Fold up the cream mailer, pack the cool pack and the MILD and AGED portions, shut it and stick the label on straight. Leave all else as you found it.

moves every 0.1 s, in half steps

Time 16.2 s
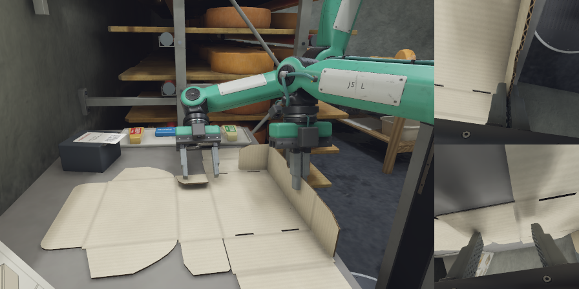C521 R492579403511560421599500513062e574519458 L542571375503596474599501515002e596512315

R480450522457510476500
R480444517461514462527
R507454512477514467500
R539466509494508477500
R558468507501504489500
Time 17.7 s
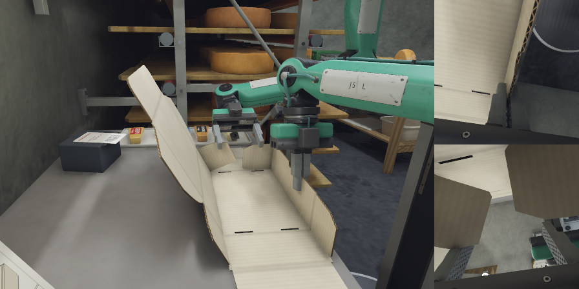C521 R516562410510529405599502511088e599521460 L543571376502597474599501512002e595512315

R509538498490496498478 L499504498
R502534499497498490500 L497502500
R499526498501498489507 L497498500
hold
hold
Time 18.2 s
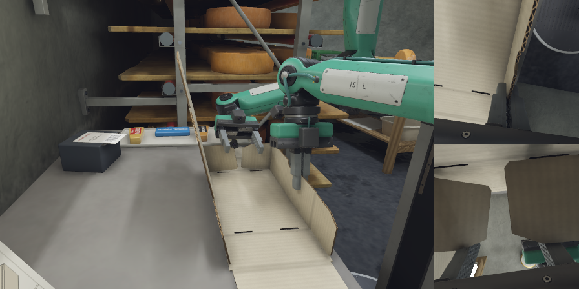C521 R518564409512523403599508514072e598521460 L542571376502597474599501513002e595512316

R497522505505502488500
hold
hold
L497500500500500500500
hold
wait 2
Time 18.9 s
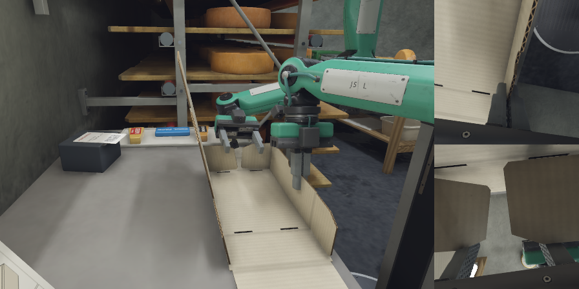C521 R518564409512523404599507514072e598521460 L542571376501597474599502513002e596512316

L497500500500500500500
hold
hold
L498500501
L498500501500500497533
hold
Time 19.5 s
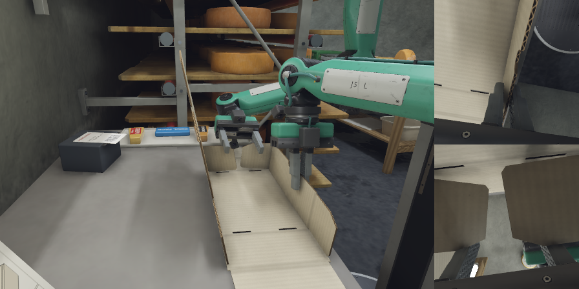C521 R518565409512523404599507514072e598521460 L542571376501597474599502512019e596512315

L497500503
hold
L498500494504498499500
L502502462517498499500
L505506425533498502500
